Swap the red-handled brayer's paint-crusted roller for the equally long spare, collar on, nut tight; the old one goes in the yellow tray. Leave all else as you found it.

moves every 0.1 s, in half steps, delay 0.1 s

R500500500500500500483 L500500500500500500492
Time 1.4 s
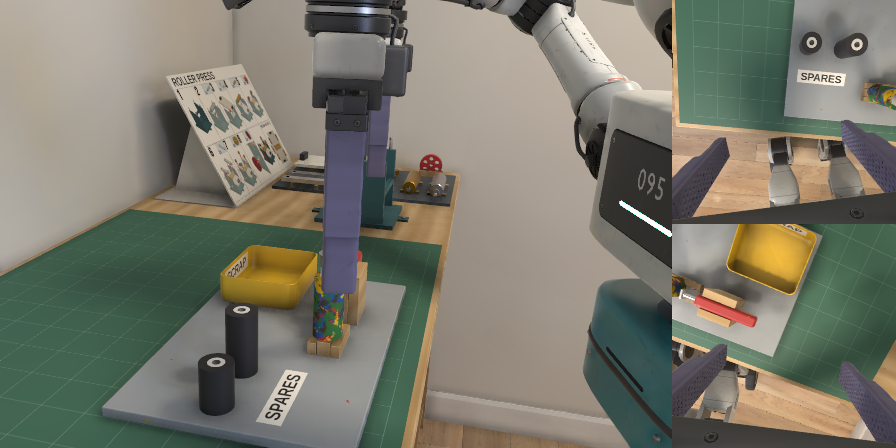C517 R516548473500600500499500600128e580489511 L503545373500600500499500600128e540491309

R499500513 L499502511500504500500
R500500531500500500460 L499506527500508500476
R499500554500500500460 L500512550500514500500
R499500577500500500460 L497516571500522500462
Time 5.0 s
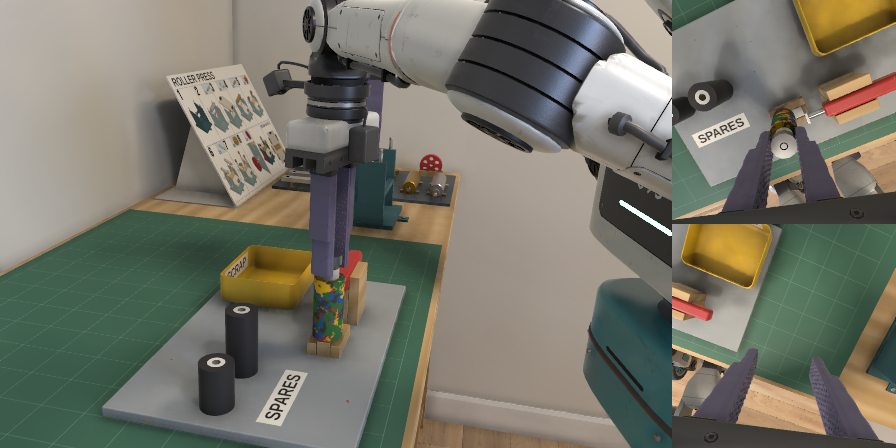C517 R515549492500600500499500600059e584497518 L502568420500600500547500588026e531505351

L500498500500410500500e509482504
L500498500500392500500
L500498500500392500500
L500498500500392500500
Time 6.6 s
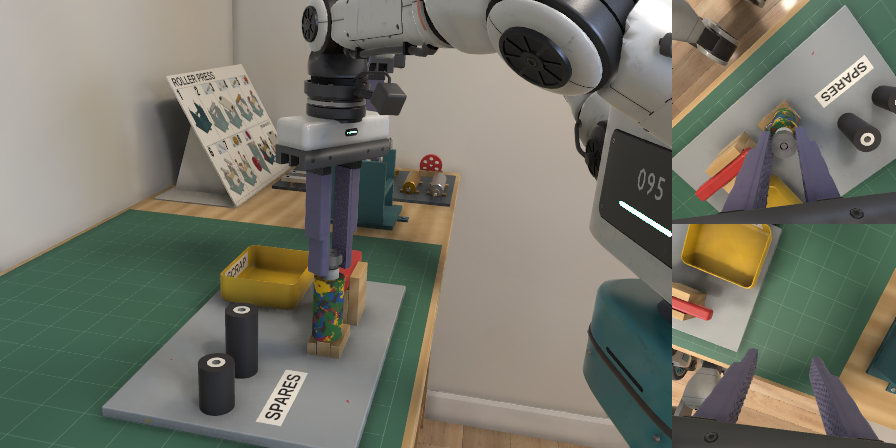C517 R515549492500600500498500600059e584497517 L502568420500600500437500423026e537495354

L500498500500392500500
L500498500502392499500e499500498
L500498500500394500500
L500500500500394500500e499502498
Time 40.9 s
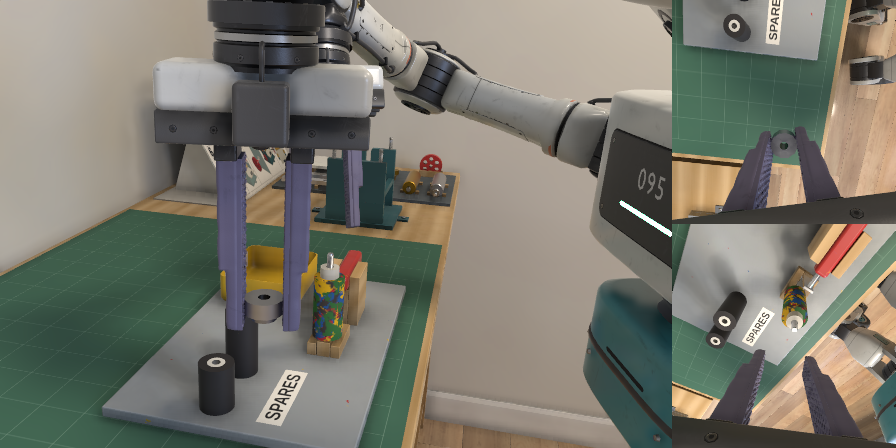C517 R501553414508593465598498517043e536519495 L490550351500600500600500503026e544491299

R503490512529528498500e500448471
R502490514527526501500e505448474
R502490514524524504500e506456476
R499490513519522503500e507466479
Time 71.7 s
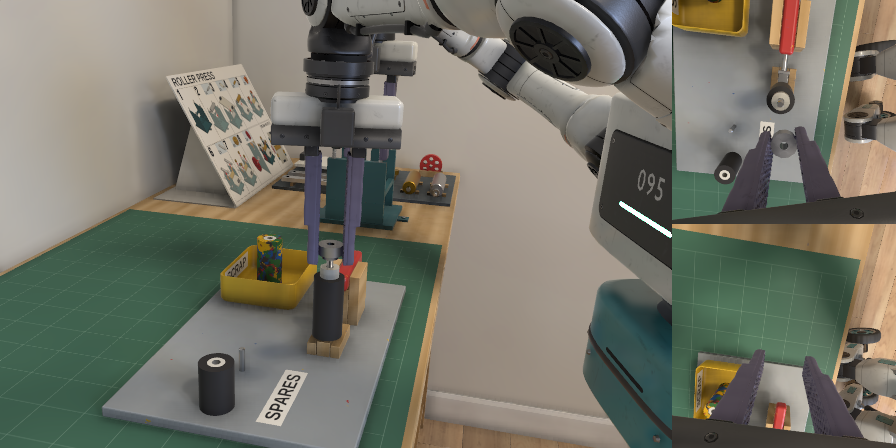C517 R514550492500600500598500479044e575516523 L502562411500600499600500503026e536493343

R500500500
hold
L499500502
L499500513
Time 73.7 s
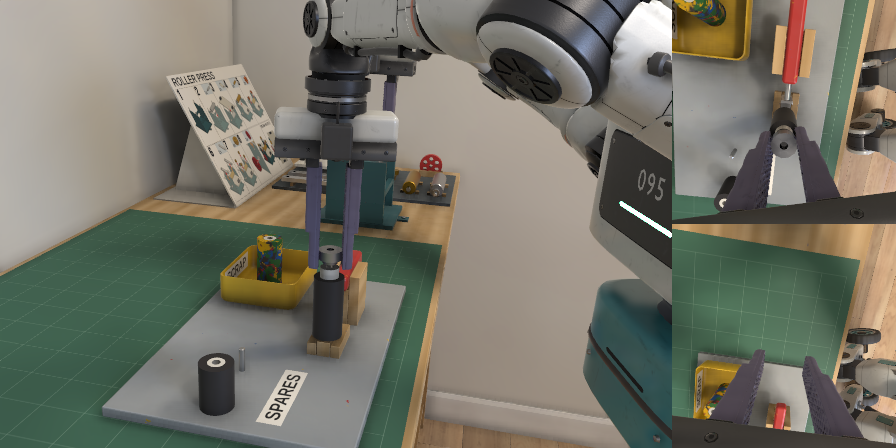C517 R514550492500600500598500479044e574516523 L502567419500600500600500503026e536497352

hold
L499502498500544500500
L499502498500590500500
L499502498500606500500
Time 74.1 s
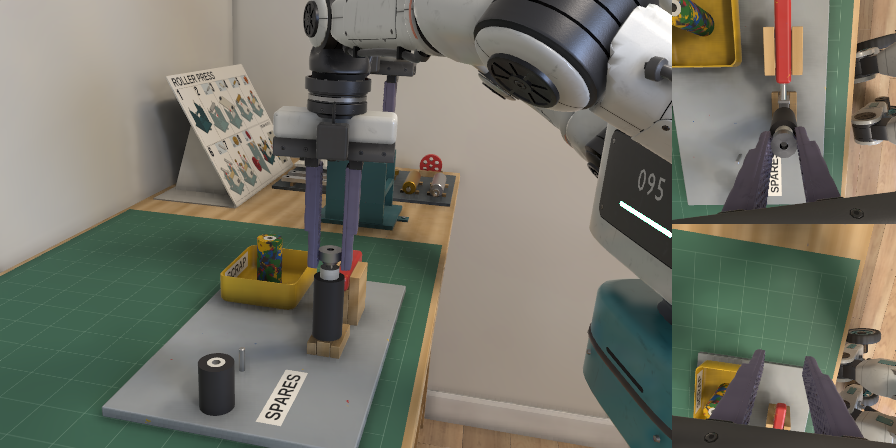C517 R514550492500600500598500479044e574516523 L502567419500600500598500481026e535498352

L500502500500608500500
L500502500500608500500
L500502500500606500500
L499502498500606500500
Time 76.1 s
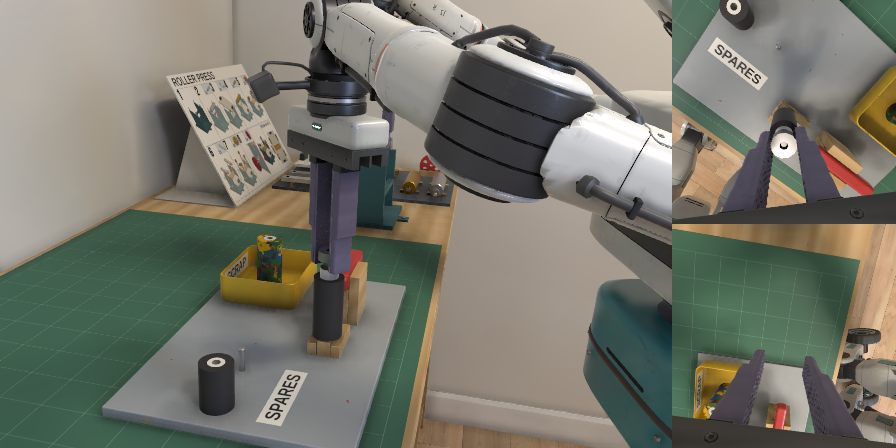C517 R514550492500600500598500479044e574516523 L502567420500600500453500588026e528513350

L499504498500606500500
L500504500498606501500
L500504500498600501512
L500504500498562501500
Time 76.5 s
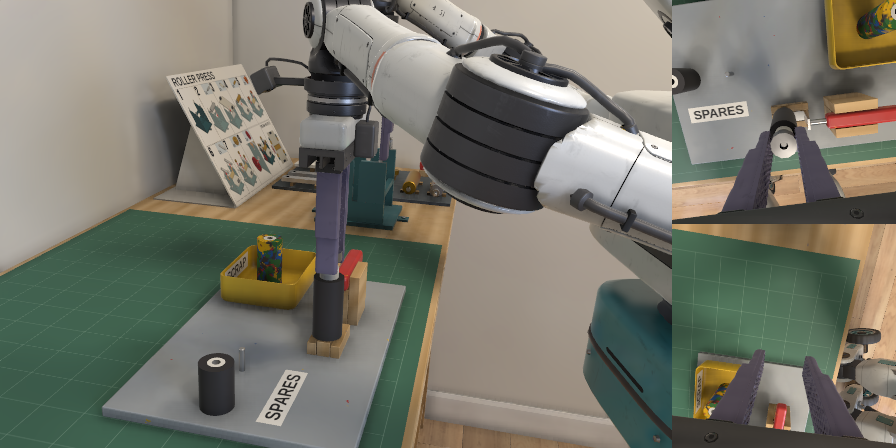C517 R514550492500600500598500479044e574516523 L502567419500600500530500595026e527515350

L499502498500522500500
L500502500500504500500
L501500502500492500500
L501500502500454500500
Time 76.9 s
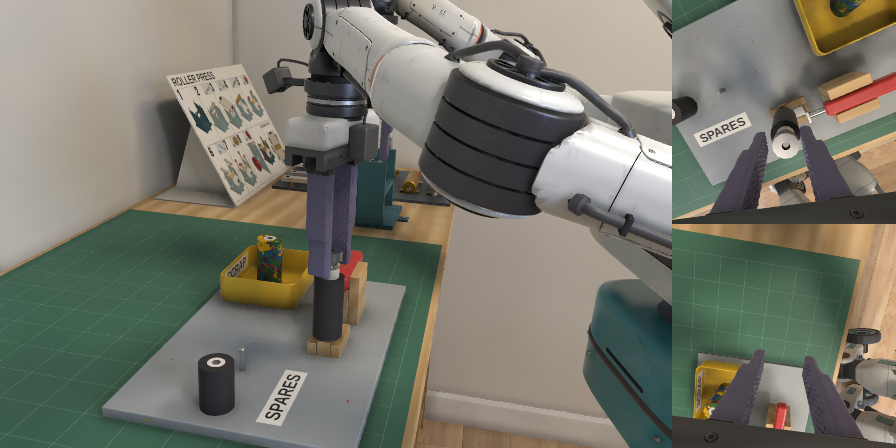C517 R514550492500600500598500479044e574516523 L502567419500600500547500588038e527516350

L500500500500416500500e503486497
L500500500500398500500
L500498500500394500500
L500500500500392500500
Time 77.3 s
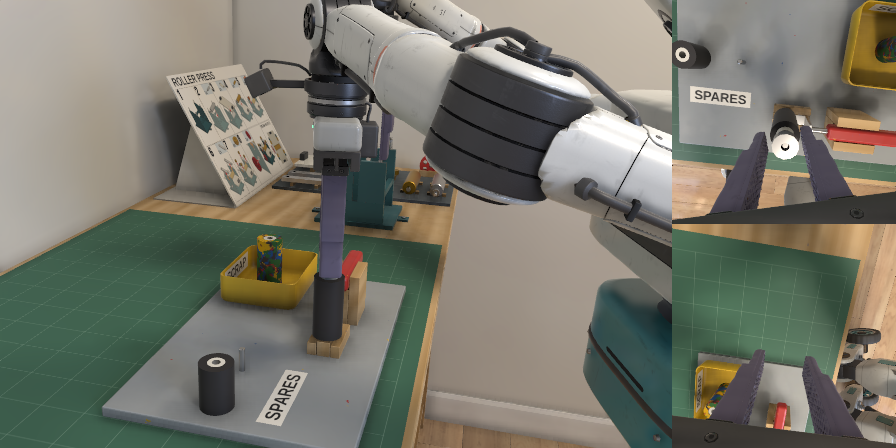C517 R514550492500600500598500479044e574516523 L502567419500600500487500599038e528513350

L500500500500392500500
L500500500502394499500
L500500500502394499500
L500500500500392500500
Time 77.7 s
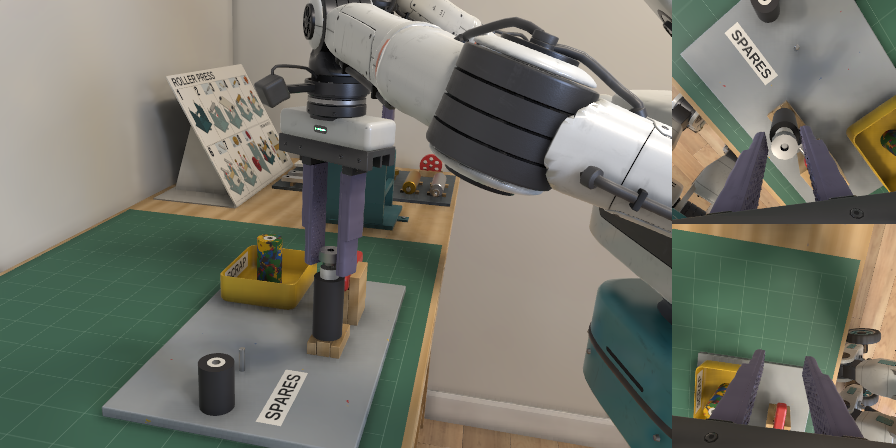C517 R514550492500600500598500479044e574516523 L502567419500600500419500559038e528512350

L500498500500392500500
L500498500500394500500
L500500500500394500500
L500500500500394500500
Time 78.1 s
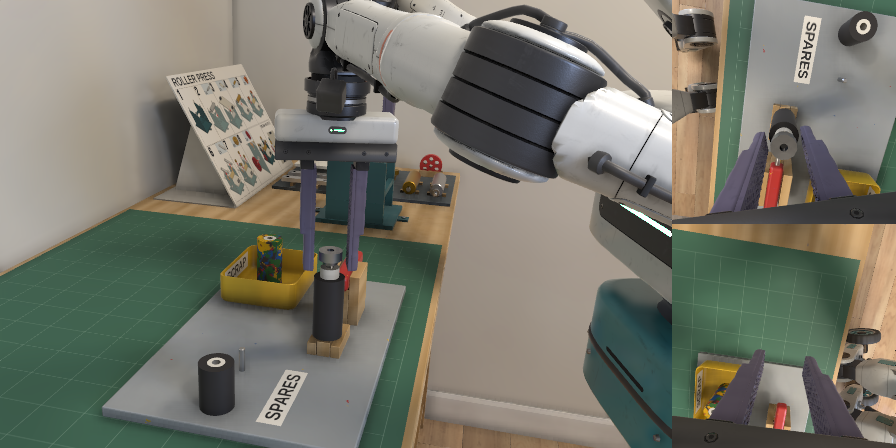C517 R514550492500600500598500479044e574516523 L502567419500600500402500482038e529510350

L500500500500394500500
L500500500500392500500
L500500500500392500500
L500500500502394499500
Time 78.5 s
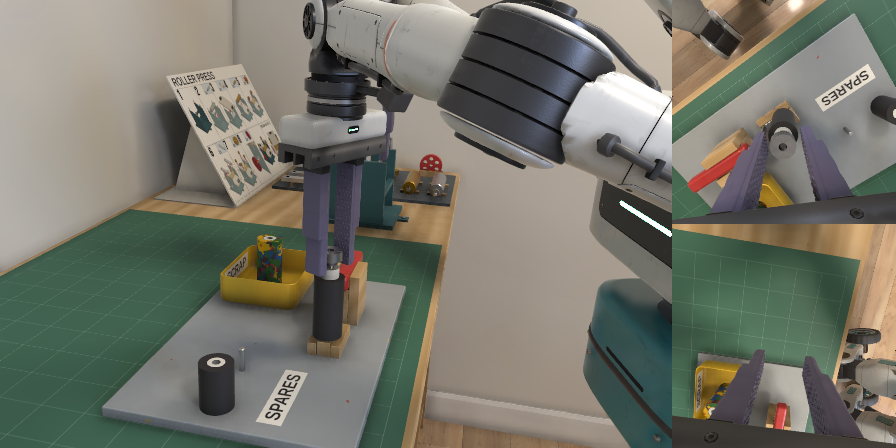C517 R514550492500600500598500479044e574516523 L502567419500600500445500417038e530507350

L500500500500394500500
L500500500500392500500e509480504
L500500500500392500500
L499498498500394500500
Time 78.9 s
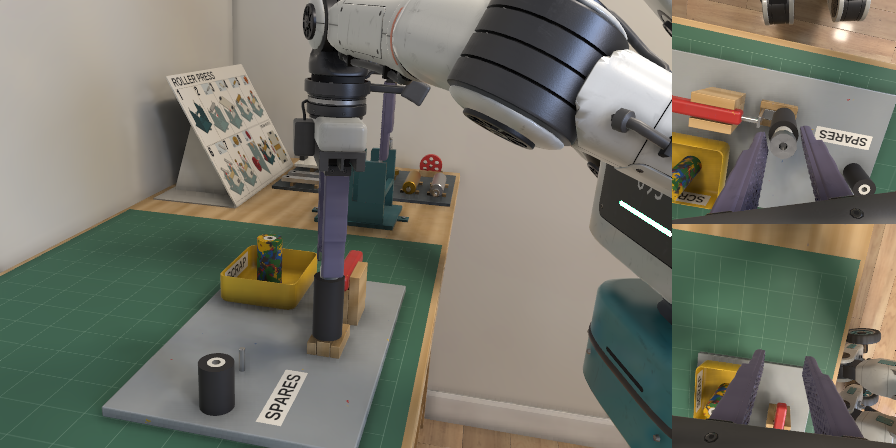C517 R514550492500600500598500479044e574516523 L502567419500600500522500402038e531504350

L500498500500394500500
L500500500500394500500
L500500500500394500500
L501500502500394500500
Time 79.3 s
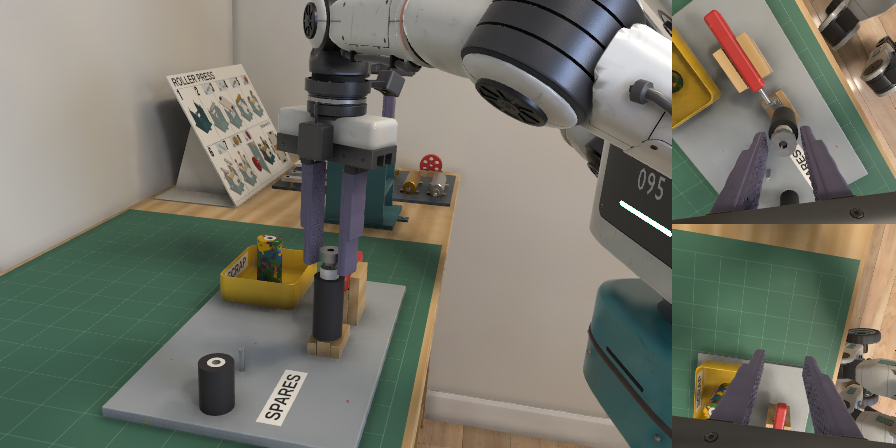C517 R514550492500600500598500479044e574516523 L502567419500600500585500448038e533501351

L500500500500400500500
L500500500500438500500
L500500500500478500500
hold
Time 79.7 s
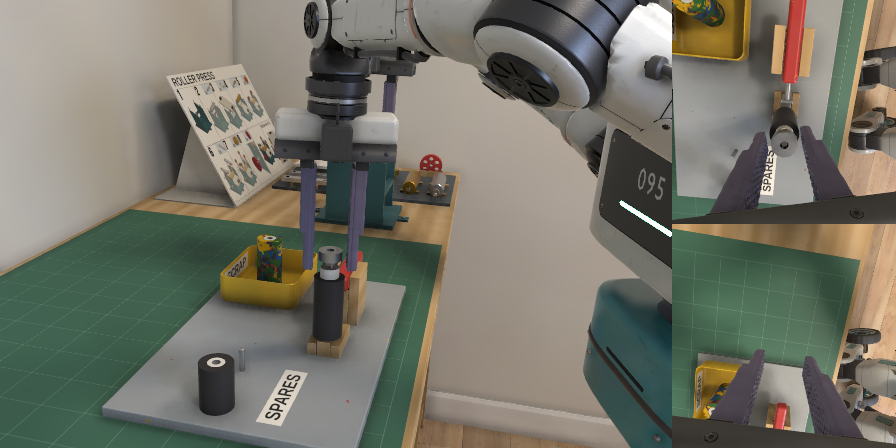C517 R514550492500600500598500479044e574516523 L502567419500600500600500503038e535498352

L500500500500500500478
hold
hold
hold
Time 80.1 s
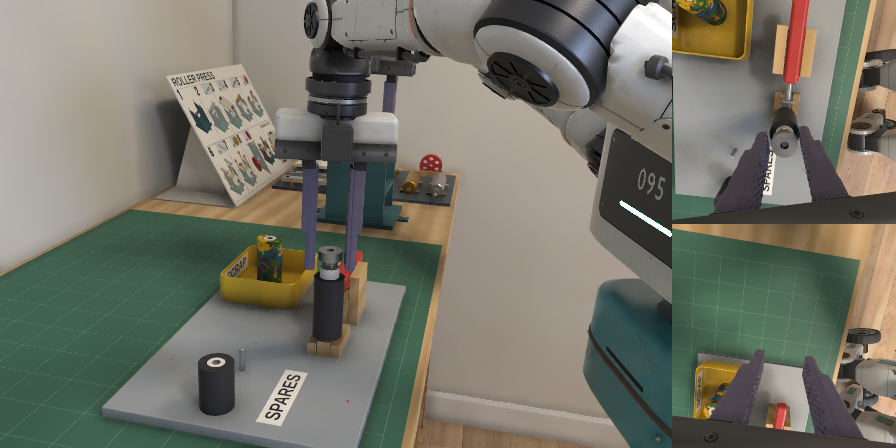C517 R514550492500600500598500479044e574516523 L502567419499600500600501504027e535498352

hold
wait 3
L500500500500546500500
L500500500500590500500
L500500500500606500500
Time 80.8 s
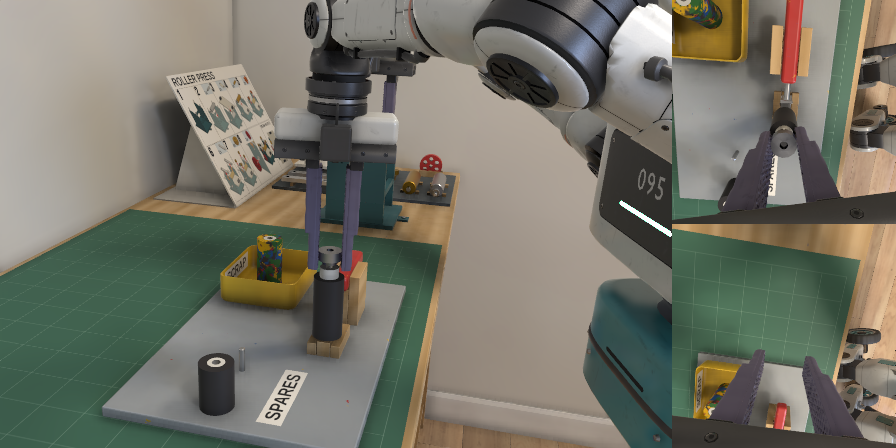C517 R514550492500600500598500479044e574516523 L502567419499600500600501490026e535498352

L500500500500606500500
L500500500500606500500
L500500500498606501500
L499500498498608501500
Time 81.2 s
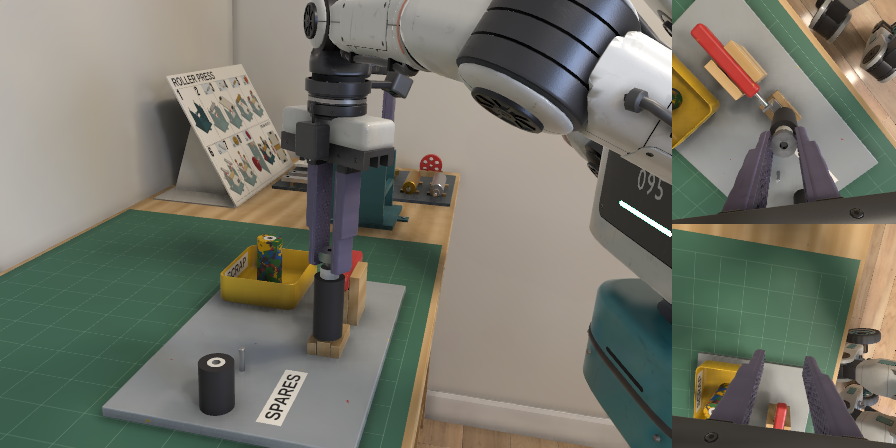C517 R514550492500600500598500479044e574516523 L502567419500600501562501422026e532502350

L499500498500608500500
L499500498500606500500
L499500498498606501500
L499500498498606501500
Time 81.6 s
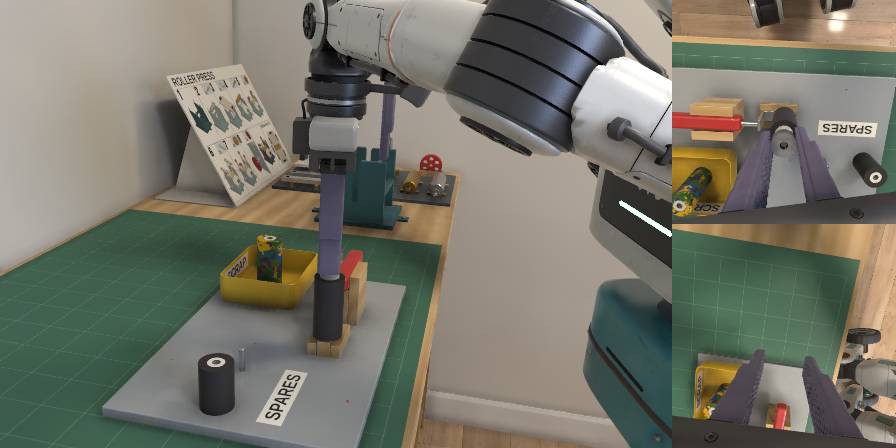C517 R514550492500600500598500479044e575516523 L502567420500600501487501401026e530506350

L499500498498608501500
L499500498498608501500
L499500498498606501500
L499500498498606501500
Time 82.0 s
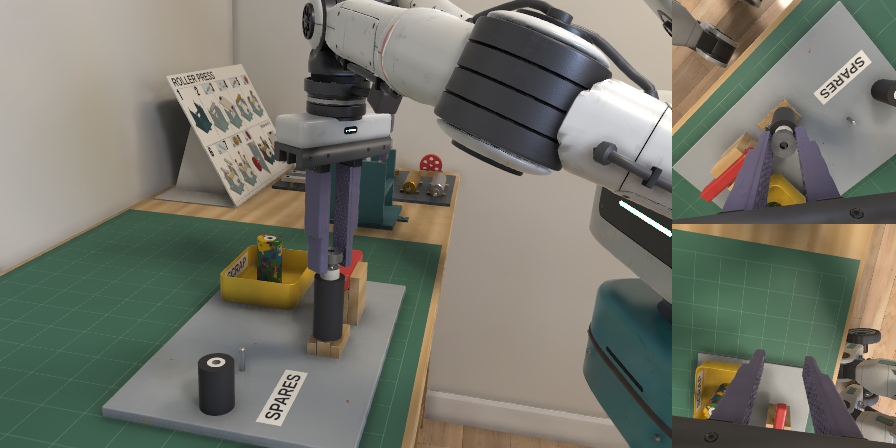C517 R514550492500600500598500479044e574516523 L502567420500600501419501441026e529509350

L499500496498606501500
L499500498499608502500
L499500498501608502500
L498500499500606500500
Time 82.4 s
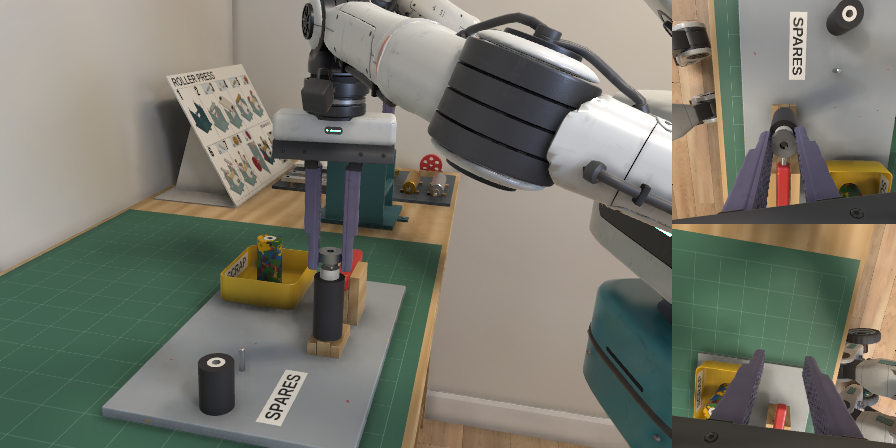C517 R514550492500600500598500479044e574516523 L502567420500600500401500517026e528511350

L498500499498606501500
L499500498499608502500
L499500498501608502500
L499500498500606500500
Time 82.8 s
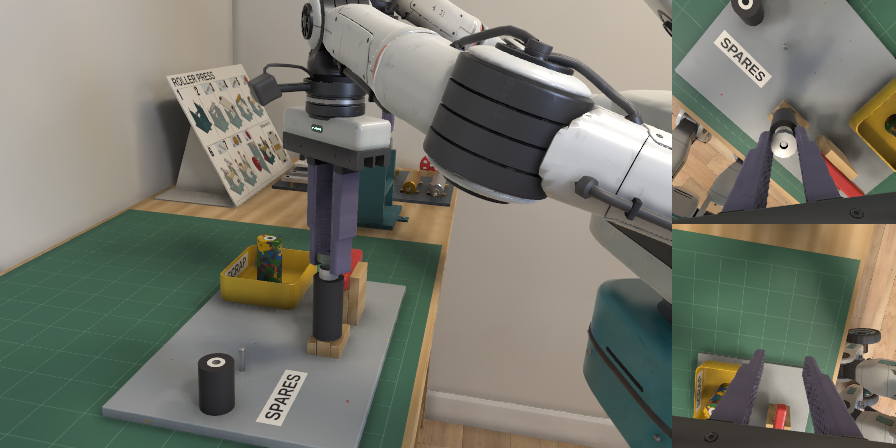C517 R514550492500600500598500479044e574516523 L502567419500600500444500583026e528513350

L500500500498606501500
L500500500499608502500
L500500500498600501512
L499500498500562500500
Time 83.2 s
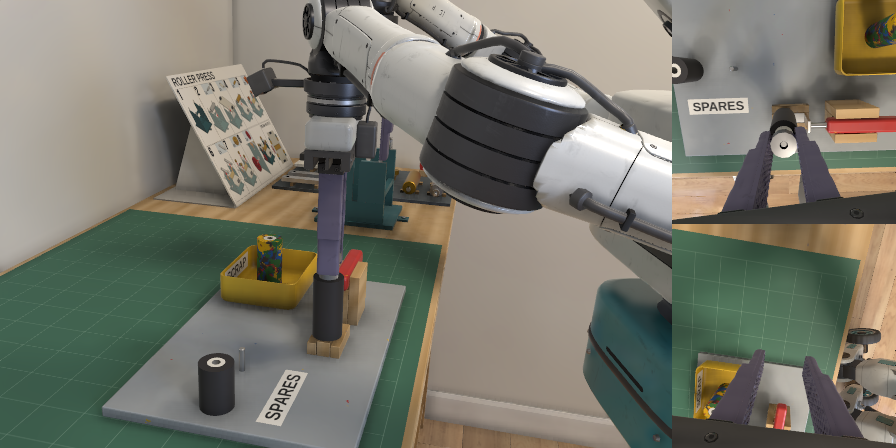C517 R514550492500600500598500479044e574516523 L502567419500600500521500598026e527515350

L499500498500522500500
hold
hold
hold
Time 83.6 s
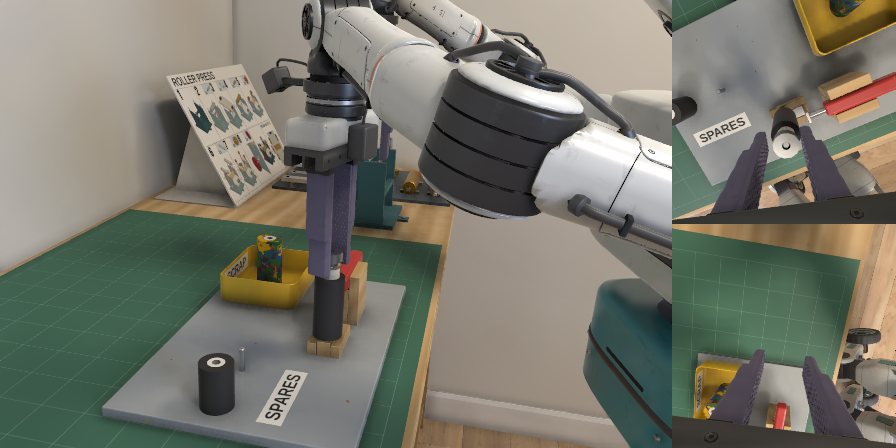C517 R514550492500600500598500479044e574516523 L502567419500600500547500588038e527516350

L501500502500492500500
L501500502500456500500
L500500500500416500500
L500500500500396500500
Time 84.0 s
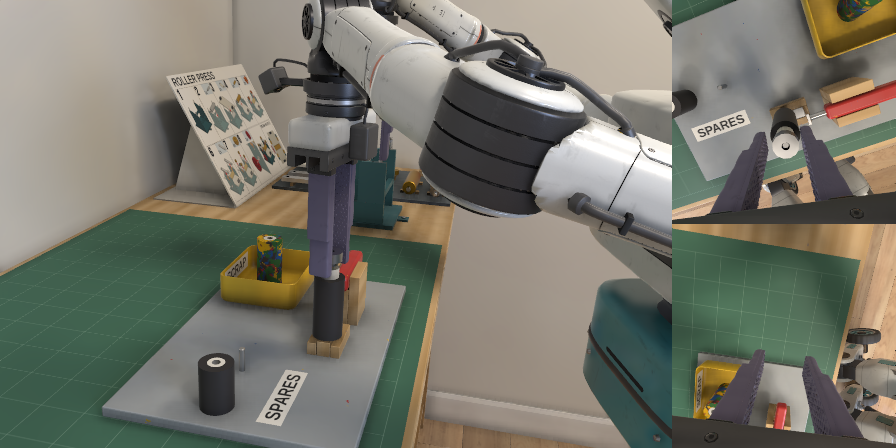C517 R514550492500600500598500479044e574516523 L502567419500600500534500594038e527515350

L500500500500394500500e504484499
L500500500500394500500
L500498500500392500500
L500500500500392500500
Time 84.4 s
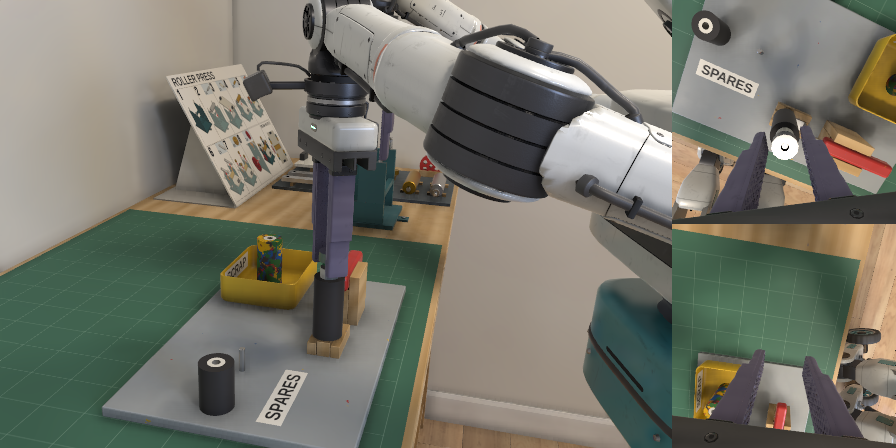C517 R514550492500600500598500479044e574516523 L502567419500600500458500591038e528513350

L500500500500394500500
L500500500500394500500
L500500500502392499500
L500500500502392499500
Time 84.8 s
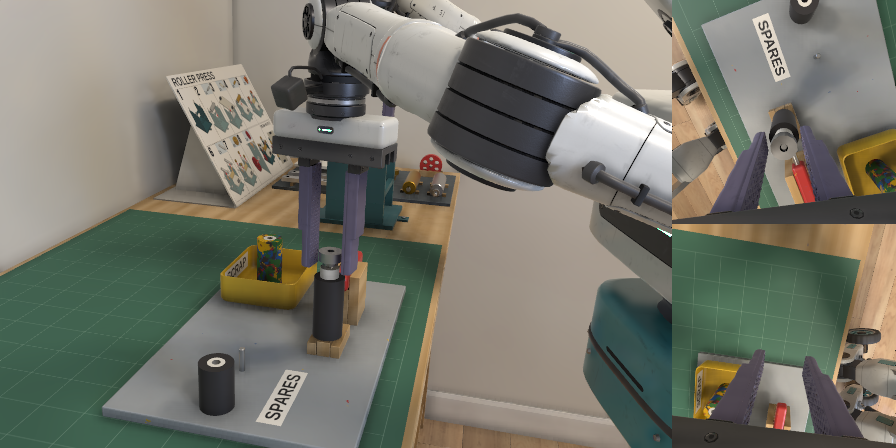C517 R514550492500600500598500479044e574516523 L502567419500600500405500532038e529511350

L500500500500394500500
L501500502500394500500
L500500500500394500500
L499500498500394500500
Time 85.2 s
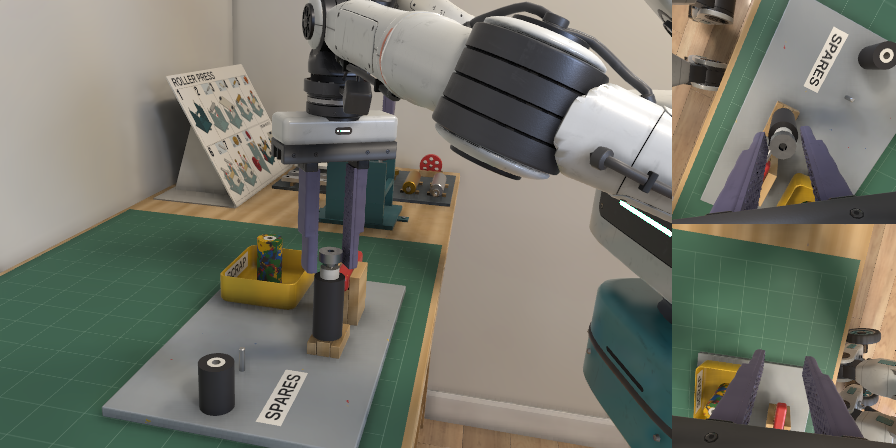C517 R514550492500600500598500479044e574516523 L502567419500600500411500454038e529509350

L500500500500392500500
L501500502500392500500
L500500500500394500500
L499498498500394500500
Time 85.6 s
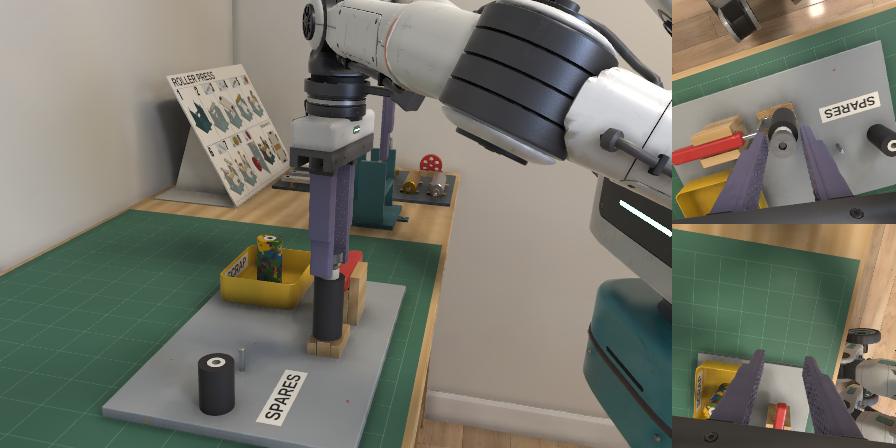C517 R514550492500600500598500479044e574516523 L502567419500600500472500404038e530506350

L500498500500394500500e511480501
L500500500500394500500
L500500500500392500500
L500500500500392500500
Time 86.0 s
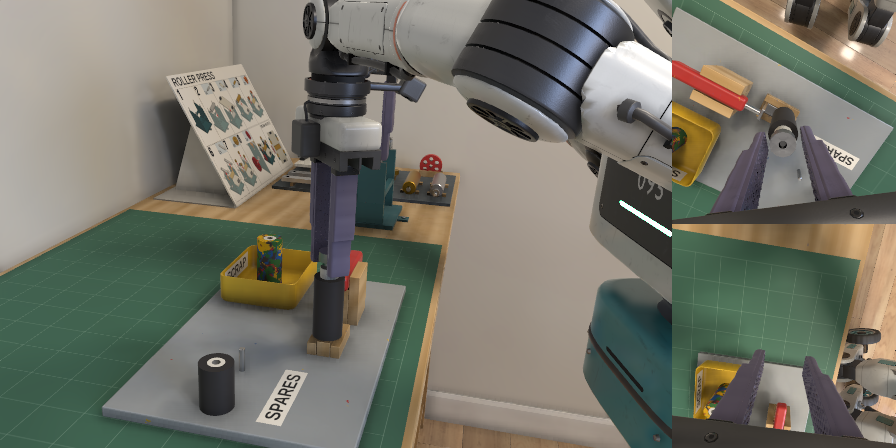C517 R514550492500600500598500479044e574516523 L502567419500600500549500413038e532503350

L500500500500394500500
L500500500500394500500
L500500500500400500500
L500500500500438500500
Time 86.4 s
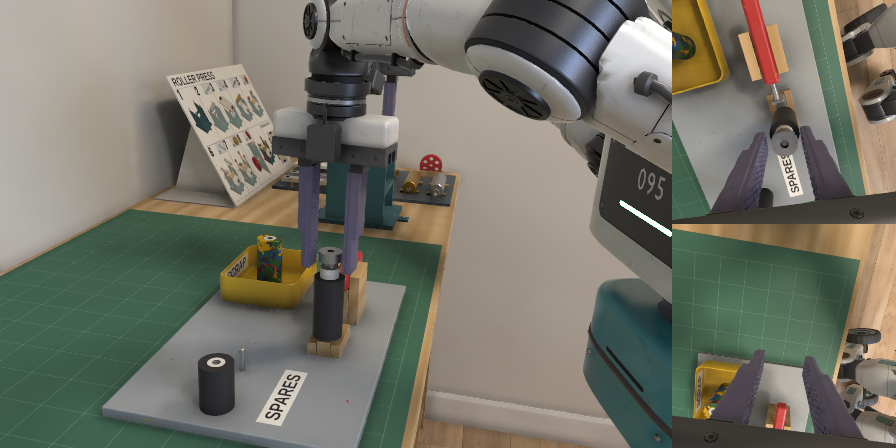C517 R514550492500600500598500479044e574516523 L502567419500600500597500476038e534499351

L500500500500478500500
L500500500
L500500500500502500478
hold
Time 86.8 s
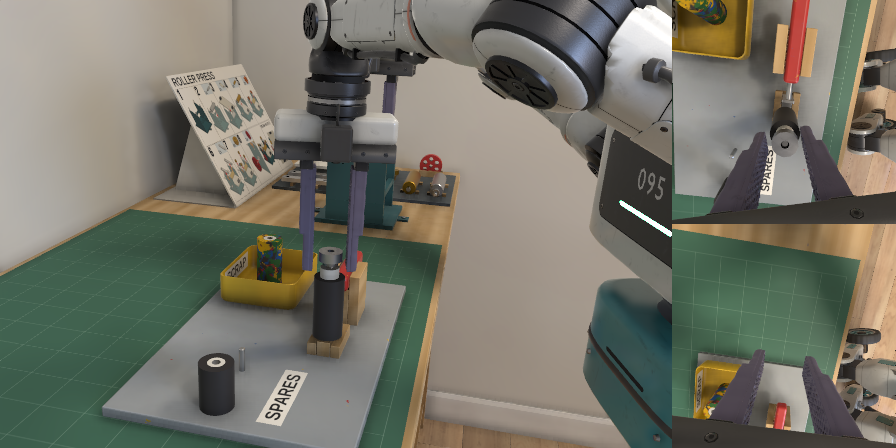C517 R514550492500600500598500479044e574516523 L502567419500600500600500504038e535498352

hold
hold
hold
hold
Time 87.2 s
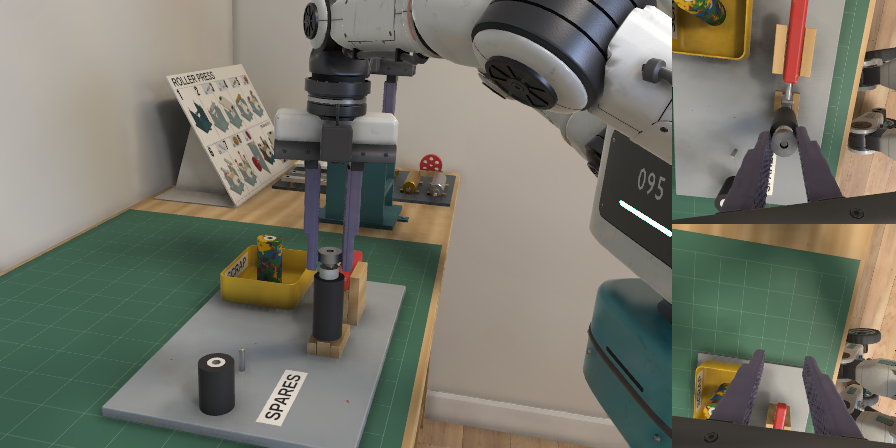C517 R514550492500600500598500479044e574516523 L502567419500600500600500503026e535498352

hold
hold
L500500500500544500500
L500500500500588500500
L500500500500606500500
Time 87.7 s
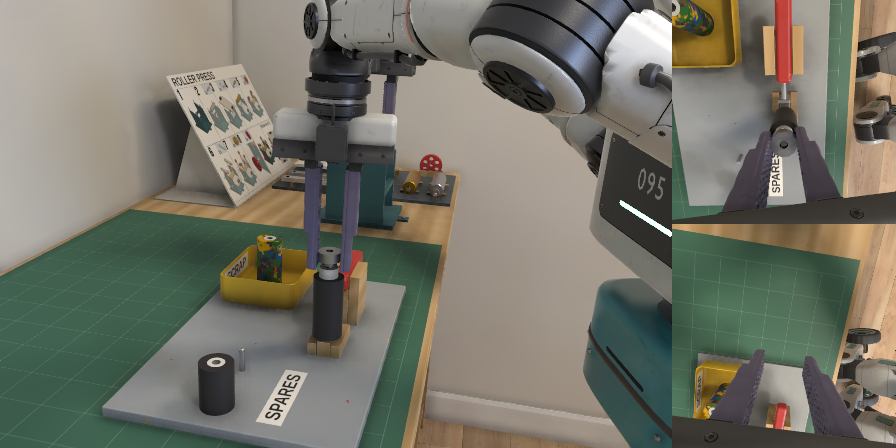C517 R514550492500600500598500479044e574516523 L501567419499600500598501480026e534499352

L502500499500606500500
L502500499500606500500
L500500500498606501500
L500500500498608501500
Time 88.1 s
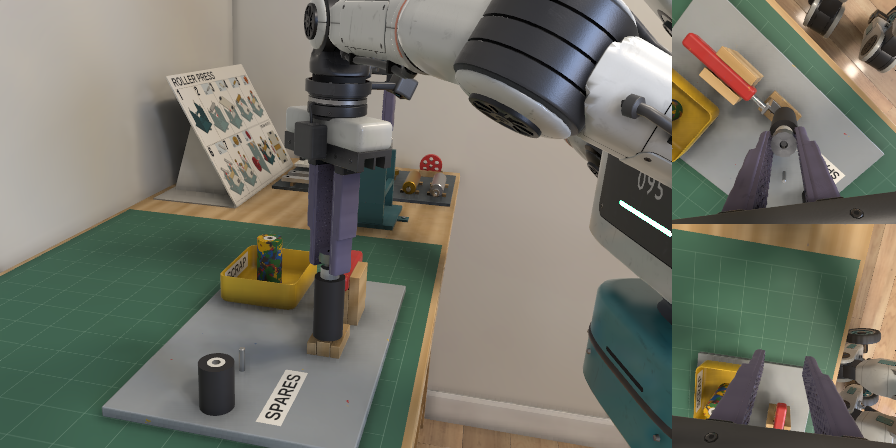C517 R514550492500600500598500479044e574516523 L502567419499600501554501416026e532502350

L500500500498608501500
L499502498500606500500
L499500498498606501500
L499500498498608501500
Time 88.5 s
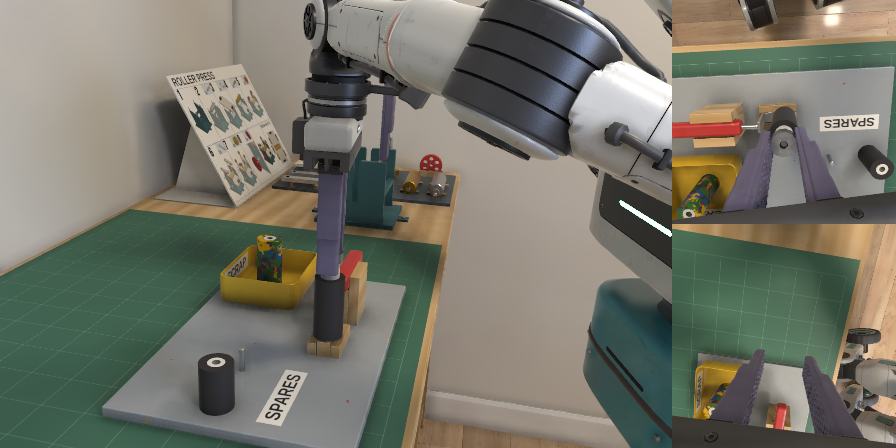C517 R514550492500600500598500479044e575516523 L502567420500600501477501403026e530506349

L499500498498608501500
L499502498498606501500
L499502496498606501500
L499500496498606501500
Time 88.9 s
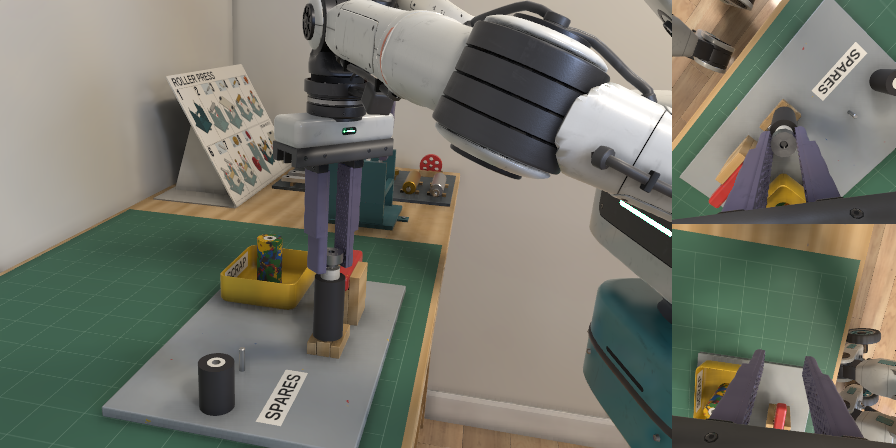C517 R514550492500600500598500479044e575516523 L502567420500600501414501449026e529509350

L499500496498606501500
L499502498499608502500
L498502499499608502500
L498502499498606501500
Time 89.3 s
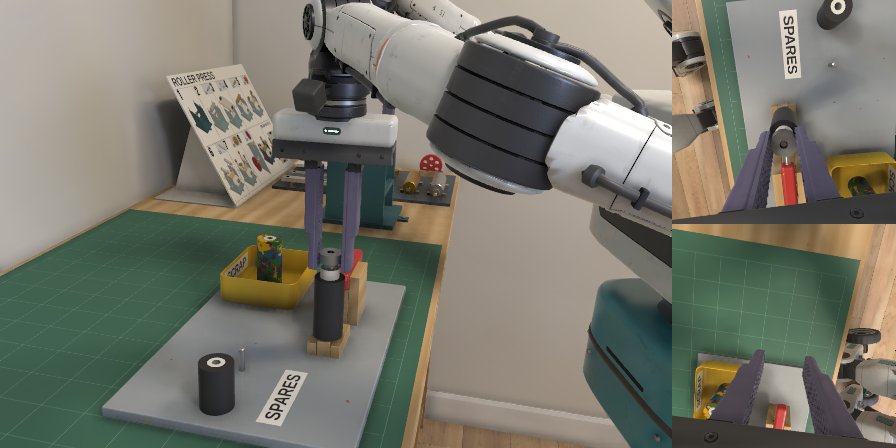C517 R514550492500600500598500479044e574516523 L502567420500600501404500527026e528512350

L498502499498606501500
L498502499501608502500
L498502499501608502500
L498502499499606502500
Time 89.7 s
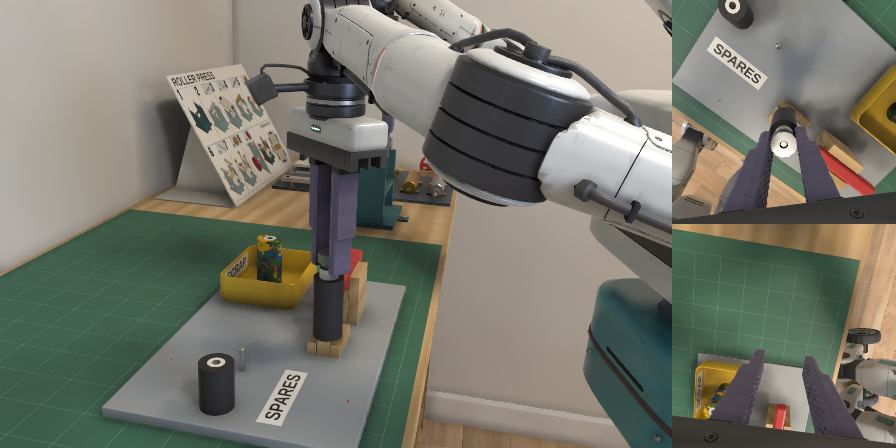C517 R514550492500600500598500479044e574516523 L502567419501600500453500588026e528514350

L498502501499606502500
L499502498501608502500
L499502498500600500512
L498502499498562501500
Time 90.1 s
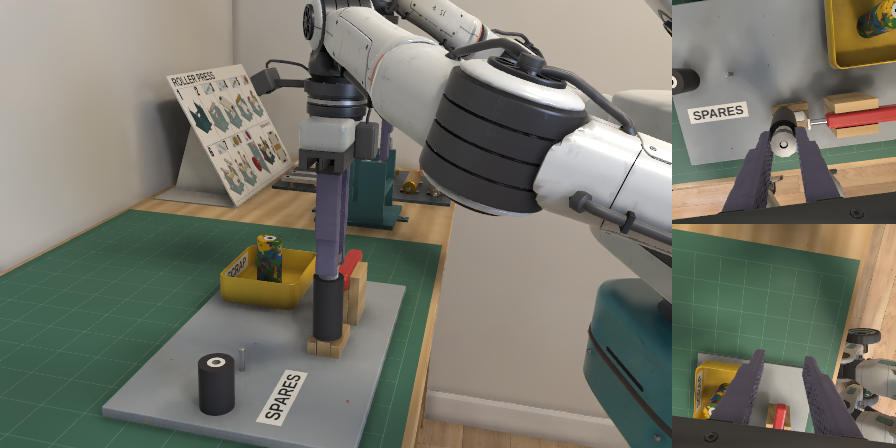C517 R514550492500600500598500479044e574516523 L502567419500600500530499595026e527515350

L498502501498522501500
hold
hold
hold
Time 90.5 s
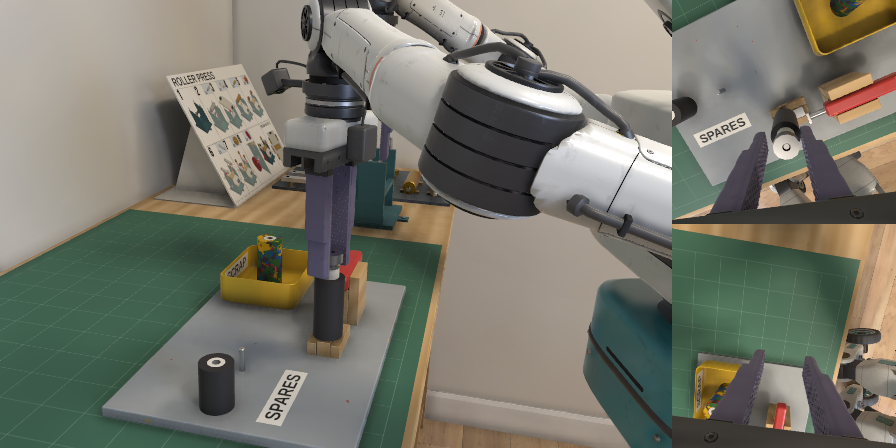C517 R514550492500600500598500479044e574516523 L501568419500600500547500588038e527516351

L502498501500492500500
L502498499500456500500
L500500500500416500500
L500500500500396500500
